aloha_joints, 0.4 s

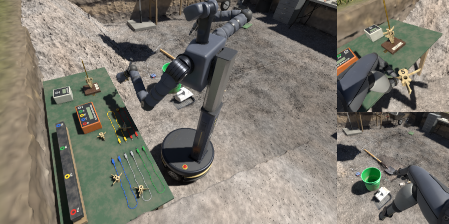R joints 49 119 -48 136 61 -73 127, 368 -520 1154, 45 4 -89, 9 -100 1, 96, tips 15 -12 123, 21 106 124, 4 106 125, -13 107 122, -28 104 102. L joints 26 16 -30 95 0 -74 78, 626 140 896, 27 -34 -90, -79 -61 0, 0, tips 15 -41 123, 16 -56 124, 7 -45 63, -10 -42 56, -22 -41 51. Torso joints 760. Base. Camera -354 973 1831, 37 -59 -72, -83 -56 4
[0.456, 0.277, -0.526, 1.654, -0.004, -1.300, 1.357, 0.00, 0.015, -0.041, 0.123, 0.016, -0.056, 0.124, 0.007, -0.045, 0.063, -0.010, -0.042, 0.056, -0.022, -0.041, 0.051, 0.852, 2.086, -0.836, 2.366, 1.064, -1.271, 2.222, 1.00, 0.015, -0.012, 0.123, 0.021, 0.106, 0.124, 0.004, 0.106, 0.125, -0.013, 0.107, 0.122, -0.028, 0.104, 0.102, 0.760, 0.000, 0.000, 0.000]

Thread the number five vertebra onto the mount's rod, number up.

[0.453, 0.279, -0.526, 1.661, -0.004, -1.303, 1.357, 0.00, 0.017, -0.052, 0.119, 0.018, -0.046, 0.120, 0.007, -0.045, 0.063, -0.010, -0.042, 0.056, -0.021, -0.041, 0.051, 0.856, 2.093, -0.840, 2.370, 1.066, -1.267, 2.222, 1.00, 0.015, -0.012, 0.123, 0.021, 0.106, 0.124, 0.004, 0.106, 0.125, -0.013, 0.107, 0.122, -0.028, 0.104, 0.102, 0.760, 0.112, 0.000, 0.000]
